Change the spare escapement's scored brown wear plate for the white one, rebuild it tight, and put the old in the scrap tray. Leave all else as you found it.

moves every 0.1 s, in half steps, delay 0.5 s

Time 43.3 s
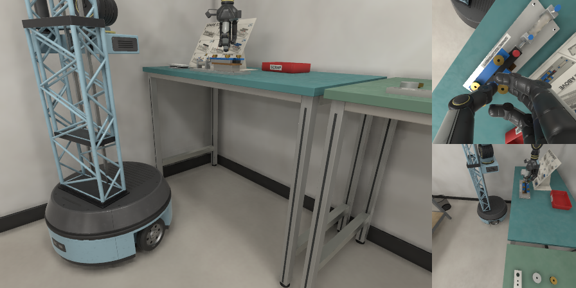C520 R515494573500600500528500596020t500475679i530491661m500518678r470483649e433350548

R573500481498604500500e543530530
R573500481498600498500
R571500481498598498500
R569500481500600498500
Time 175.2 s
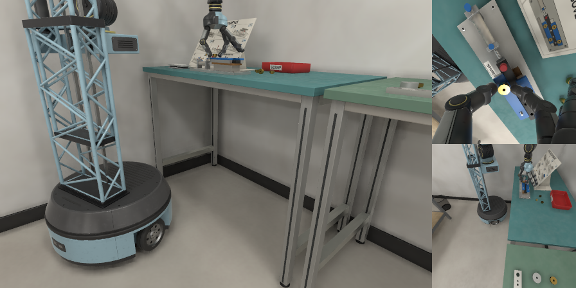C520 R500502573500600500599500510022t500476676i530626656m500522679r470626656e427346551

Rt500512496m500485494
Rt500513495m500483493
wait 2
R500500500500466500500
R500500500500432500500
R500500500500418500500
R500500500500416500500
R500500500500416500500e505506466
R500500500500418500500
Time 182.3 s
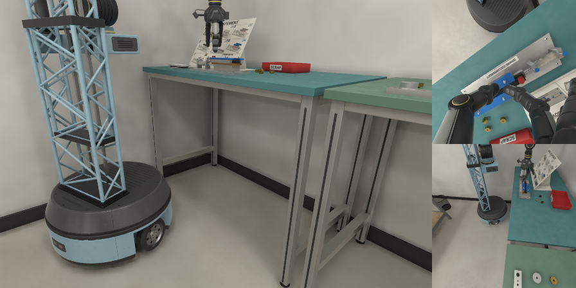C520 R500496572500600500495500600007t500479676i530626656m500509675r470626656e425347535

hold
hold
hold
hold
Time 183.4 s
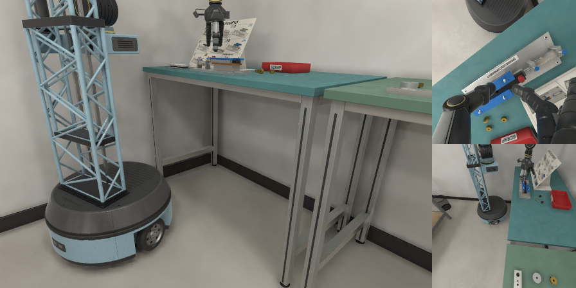C520 R501495572500600500500500600033t500471676i530625657m500527678r470625657e424347536

R573500483500602500500e541520526
R573500481500602500500e541522526
R573500481498604498500e541524528
R573502481498604498500
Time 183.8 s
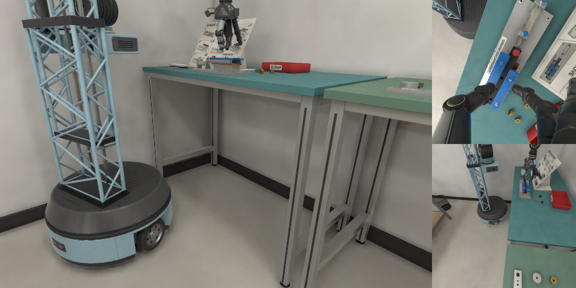C520 R515494568499600500561500579033t500471676i530625657m500527678r470625657e432350539

R575500483500602498500
R573504481500602498500
R571512481500602500500
R563528484500586500500
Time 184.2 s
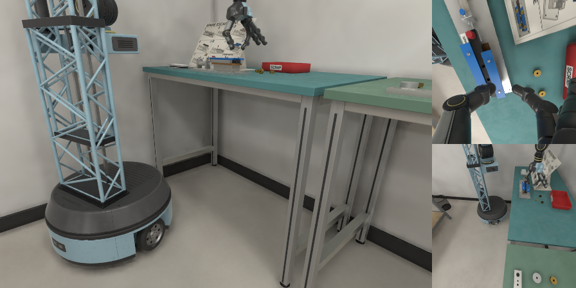C520 R528494565499600500597501525033t500471676i530625657m500527678r470625657e439354543

R553552488498552498500
R532562491498522498500e542540502
R514552497
R504534498
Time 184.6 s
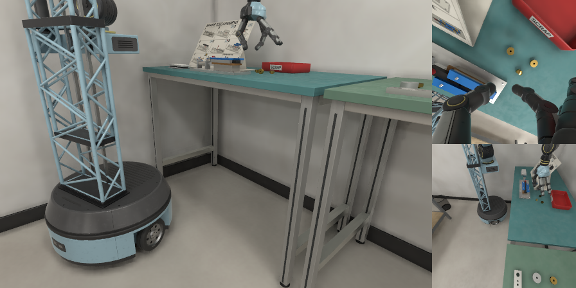C520 R545495561499600501583501444033t500471676i530625657m500527678r470625657e450361551

R498518500
R498512500
R500508500
hold
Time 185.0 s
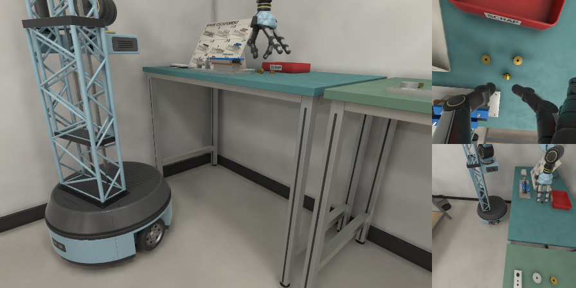C520 R553505559499600500566501425033t500471676i530625657m500527678r470625657e458368553

hold
R498500498
hold
hold
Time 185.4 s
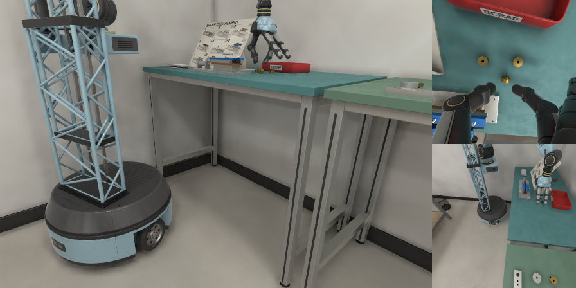C520 R553509559500600500567500425033t500471676i530625657m500527678r470625657e461371553

Rt500504500m500496500
Rt500507500m500493500
Rt500510500m500490500
Rt500505500m500496500
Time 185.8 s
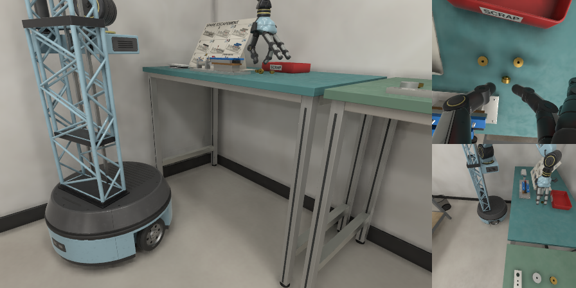C520 R553509559500600500567500426033t500471676i530625657m500527678r470625657e461371553

Rt500509497i500497503m500487495r500498502
Rt500501500i500499500m500498500r500499500
Rt500504500m500496500
Rt500507498i500499500m500491497r500499501
Rt500522490i500499501m500469483r500499501
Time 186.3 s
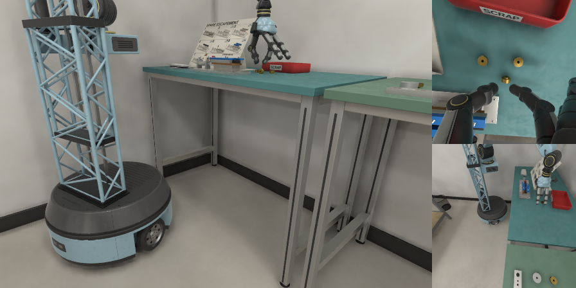C520 R553509559500600500567500426019t500478676i530625657m500520678r470625657e461371553

Rt500501500i500505495m500501501r500504496
Rt500503499i500505495m500497500r500503497
Rt500513494i500502499m500482491r500499501
Rt500497501i500505495m500504502r500502498
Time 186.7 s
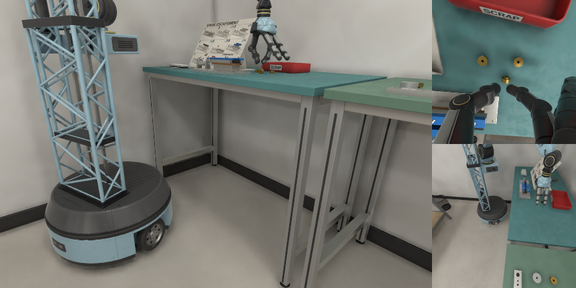C520 R553509559500600500567500426007t500483675i530620661m500513677r470620661e461371553

Rt500497502i500505496m500507503
Ri500505496
Rr500504496
Rm500502501
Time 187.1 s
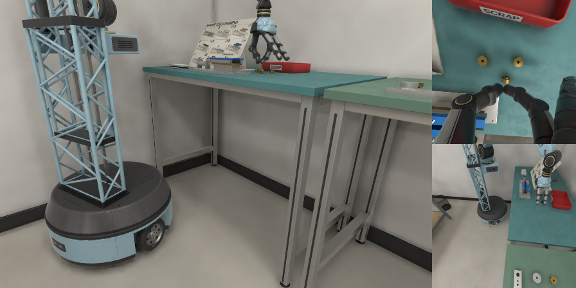C520 R553509559500600500567500426000t500487674i530619662m500507675r470623658e461371553

Ri500501499r500507494
hold
hold
Rr500503497
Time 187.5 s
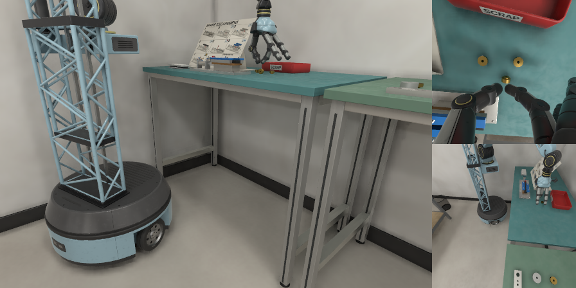C520 R553509559500600500567500426004t500485675i530625657m500512677r470620661e461371553

Ri500502498
hold
hold
hold
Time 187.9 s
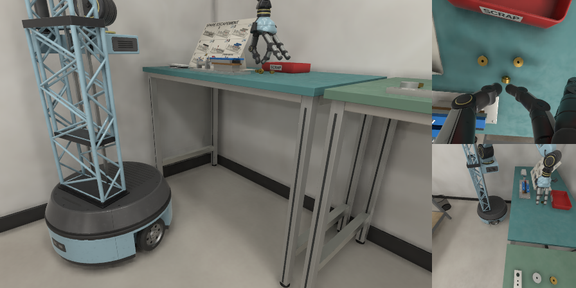C520 R553509559500600500567500426006t500484676i530624658m500513678r470624657e461371553

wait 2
R494504492500502500500
R489508484500506500500
R487516477500506500500
R489522480500506500500
R494528490
R500528500
R506518508
R510506508
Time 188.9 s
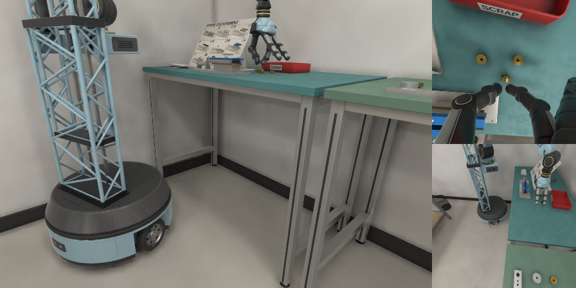C520 R552510557500600500565500424006t500484676i530624658m500513678r470624658e460371552

R510500508
R510500508
R510500508
R510500508
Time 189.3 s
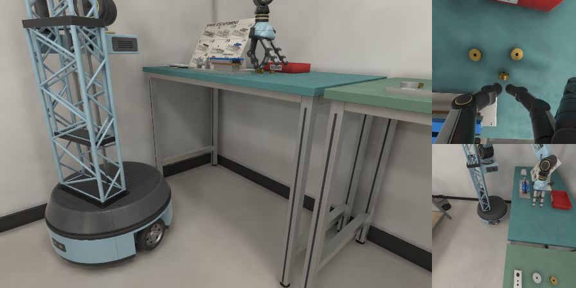C520 R551516555500600500563500423006t500484676i530624658m500513678r470624658e463373552

R510500508
R512500510
R512500510
R510502508
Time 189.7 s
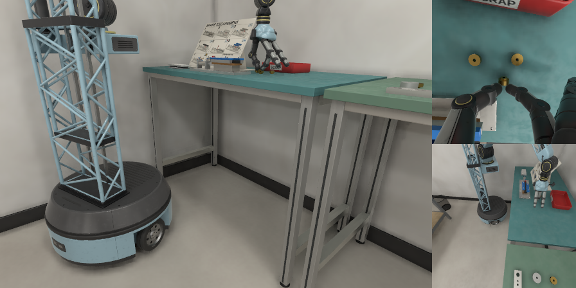C520 R553516556500600500563500423006t500484676i530624658m500513678r470624658e464374553

R508500508
R510500508
R510500508
R510500508
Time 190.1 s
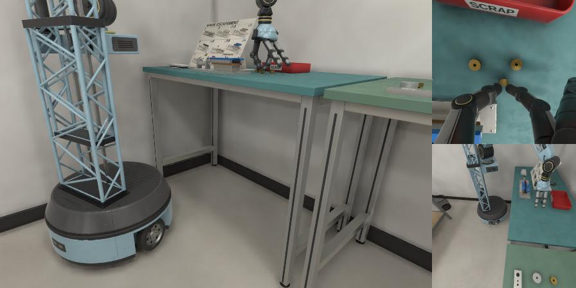C520 R555516558500600500563500423006t500484676i530624658m500513678r470624658e465375554

R508494506
R508486506
R506478504
R502474502
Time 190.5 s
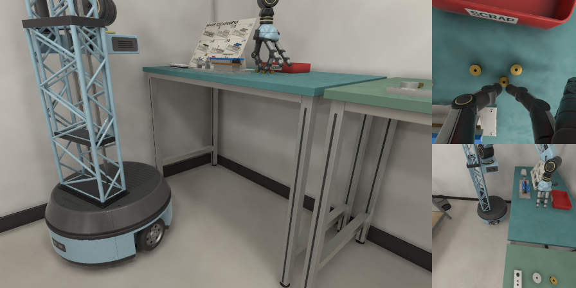C520 R557516560500600500563500423006t500484676i530624658m500513678r470624658e466377555

R500478500
R500486500
R500492500
hold
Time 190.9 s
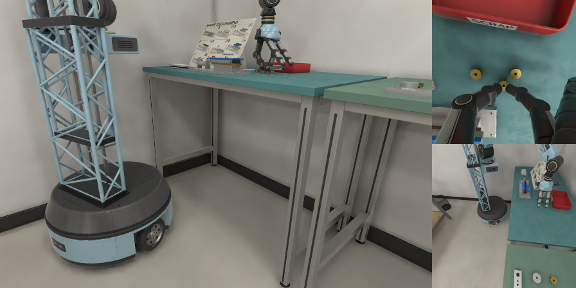C520 R559514561500600500563500423006t500484676i530624658m500513678r470624658e466377556

R498496500
hold
hold
R500500500
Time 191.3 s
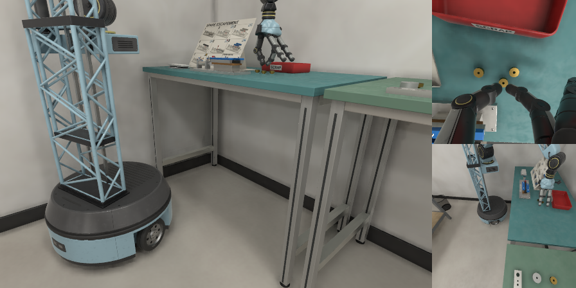C520 R559511562500600500563500423006t500484676i530624658m500513678r470624658e465375556

R500498500
R500486500
R500470500e488486492
R500442500
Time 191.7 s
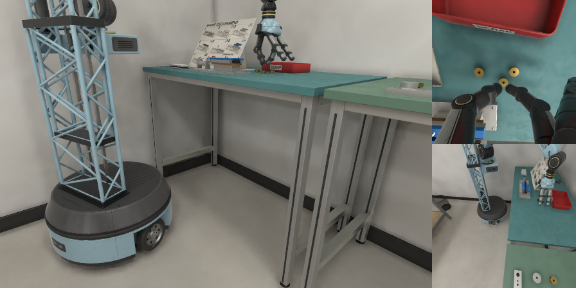C520 R559510562500600500563500423006t500484676i530624658m500513678r470624658e465375556

R496418498
R482398489500502500500
R461394476500506500500
R430424455500516500500
R402460442500526502500
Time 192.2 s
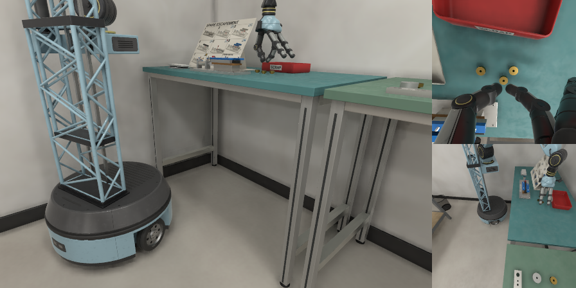C520 R559504562500600500563500423006t500484676i530624658m500513678r470624658e462372555

R386488434500532502500e419442479
R385496430500532502500
R383500427500532502500
R383500429500532502500
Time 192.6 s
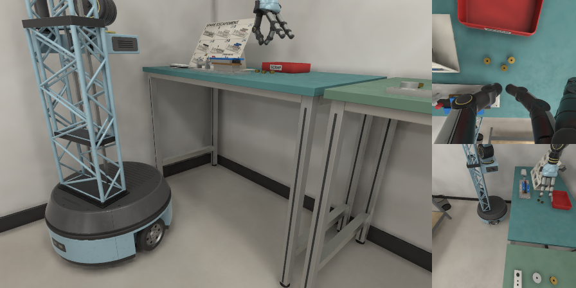C520 R551485557501600500559499419006t500484676i530624658m500513678r470624658e449360554

R383500429500532502500
R383498429500532502500
R383500427500532502500
R383500429500532502500
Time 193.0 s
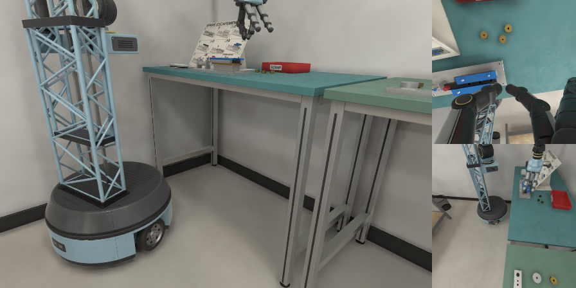C520 R528483542501600500539500408006t500484676i530624658m500513678r470624658e432349550

R383500429500532502500
R387500432500530502500
R400504438498526502500
R420512451498520502500
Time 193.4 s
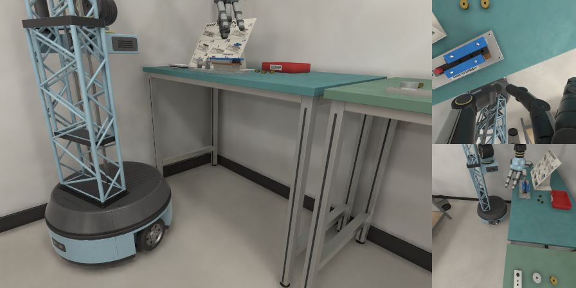C520 R506483530501600500520500402006t500484676i530624658m500513678r470624658e419343549

R453522470
R482526487500504502500
R500522498
R502516502
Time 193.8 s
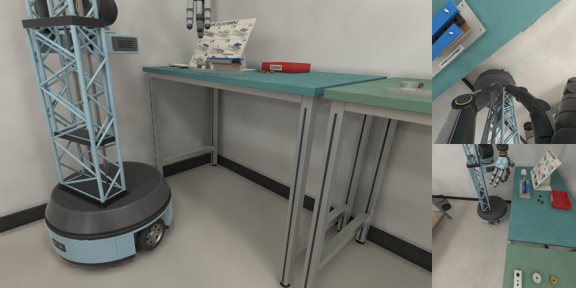C520 R482483515501600501497501400006t500484676i530624658m500513678r470624658e404338548

R500508502
R500506500
hold
hold
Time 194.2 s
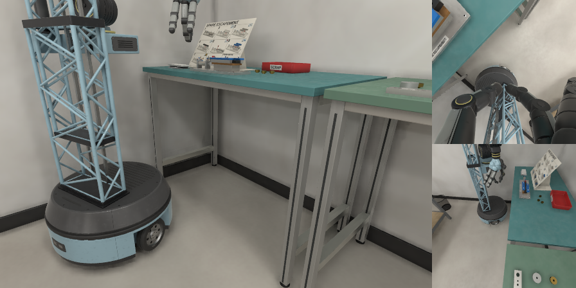C520 R474488510500600501490501401006t500484676i530624658m500513678r470624658e401337547

hold
R496504492500520500500t500496500i500501499m500504500r500502498e498502492
R493506484500540500500t500493500m500507500
R491508476500556500500t500490500m500510500
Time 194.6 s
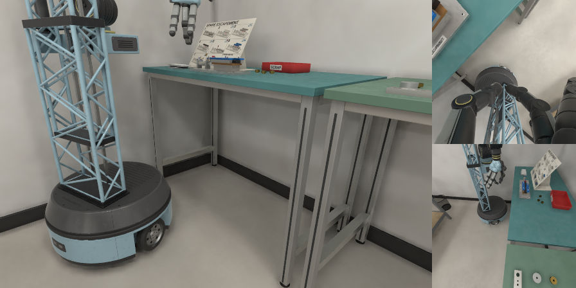C520 R474489510500600500490500401006t500484676i530624658m500513678r470624658e402337547

R491510478500562500500t500488500i500502498m500512500r500502498
R491510476500564500500t500488500m500512500
R491510474500564500500t500487500m500512500
R489510474500564500500t500487500m500512500
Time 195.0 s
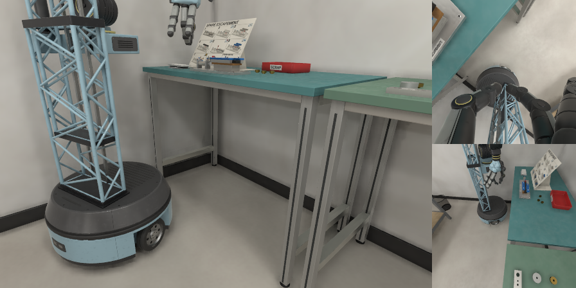C520 R473490509500600500476500403011t500482676i530623658m500516678r470624658e402338546

R489510476500564500500t500487500m500512500
R489510476498562500500t500487500m500512500
R491510476498562500500t500488500m500512500
R491510474500564500500t500487500m500512500
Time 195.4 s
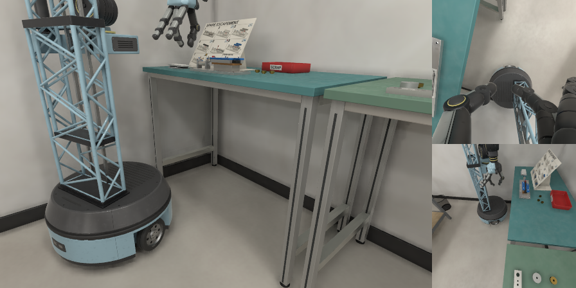C520 R472492504500600501440501420034t500471676i530623659m500528678r470623658e404338545

R491510474500562500500t500487500m500512500e514504493
R491508478500558500500t500487500m500512500
R491508480500550500500t500487500m500512500
R495506486500530500500t500488500m500512500
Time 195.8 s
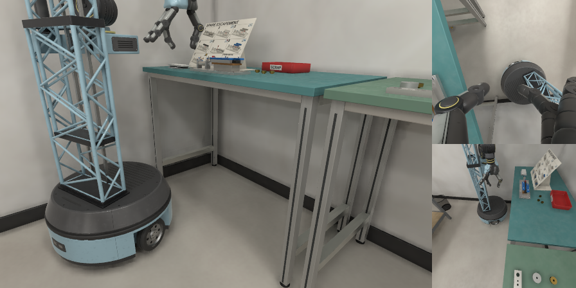C520 R469494499500600500411500455062t500456676i530623659m500542678r470623658e407339545

R496504488
R496502492
R496502494
hold
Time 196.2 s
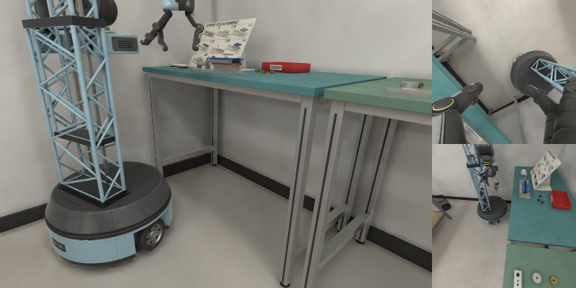C520 R467496493500600500400500502094t500441676i530623659m500558678r470623658e411340544

hold
hold
B498500503
B493500511
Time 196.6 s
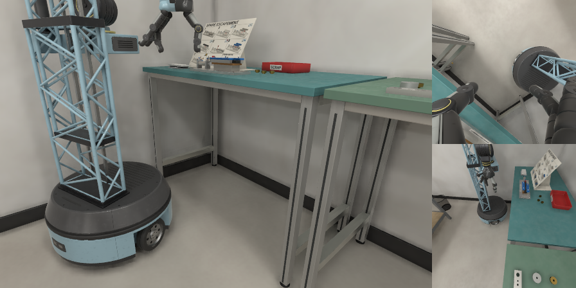C520 R467497492501600500400500507109t500433676i530623659m500565678r470623658e411340544

B485500524
R500500500 B477499536
B469499547
R500500502 B463498555
B458498563
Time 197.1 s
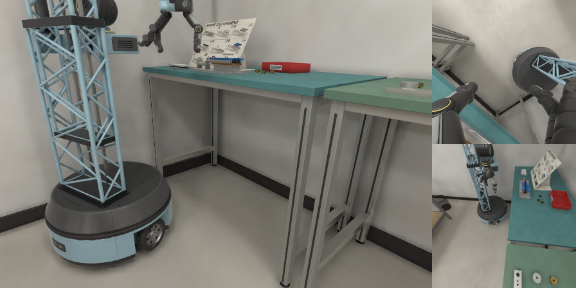C520 R467497492500600500400500506110t500433676i530623659m500566678r470623658e411340543

B455497569
B453497573
B453497574
B454497572
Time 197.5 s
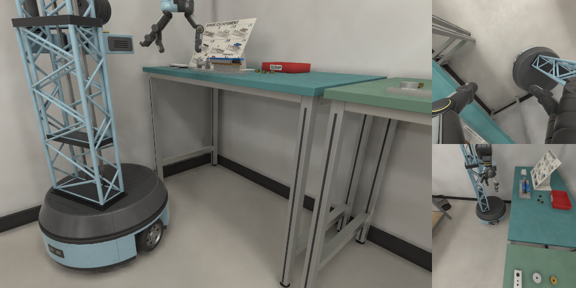C520 R467497495500600500400500496110t500433676i530623659m500566678r470623658e407340540

R502500502 B457497568
B461498561
R500500500 B466498552
B473499542
